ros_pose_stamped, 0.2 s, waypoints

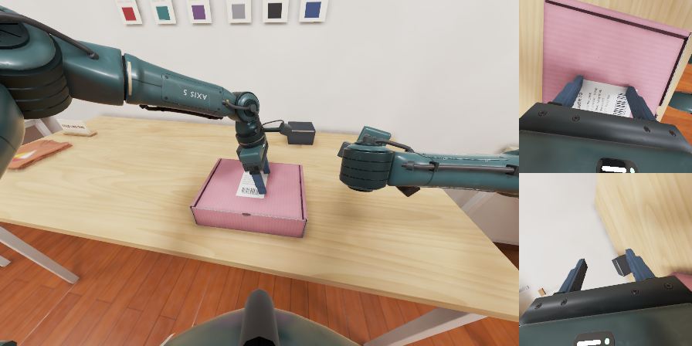R 491 -258 965, 80 -49 -35, -24 27 -93, 70. L 496 -14 868, -2 -25 -97, -99 16 -2, 78. Base. Head 0 38. Camera 115 0 1189, 79 0 -61, 0 -100 0
right_pose: {position: {x: 0.4913, y: -0.2580, z: 0.9654}, orientation: {x: -0.364, y: 0.736, z: -0.483, w: 0.305}}
right_gripper: {position: 0.0704}
left_pose: {position: {x: 0.4962, y: -0.0141, z: 0.8685}, orientation: {x: 0.641, y: -0.757, z: 0.089, w: 0.092}}
left_gripper: {position: 0.0780}
base: {forward: 0.0000, left: 0.0000, turn_left: 0.000}
head: {pan: -0.001, tilt: 0.663}

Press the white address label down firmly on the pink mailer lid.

right_pose: {position: {x: 0.4917, y: -0.2582, z: 0.9648}, orientation: {x: -0.364, y: 0.736, z: -0.483, w: 0.304}}
left_pose: {position: {x: 0.4963, y: -0.0141, z: 0.8673}, orientation: {x: 0.641, y: -0.757, z: 0.088, w: 0.093}}
left_gripper: {position: 0.0782}
base: {forward: 0.0001, left: 0.0000, turn_left: 0.000}
head: {pan: -0.001, tilt: 0.666}
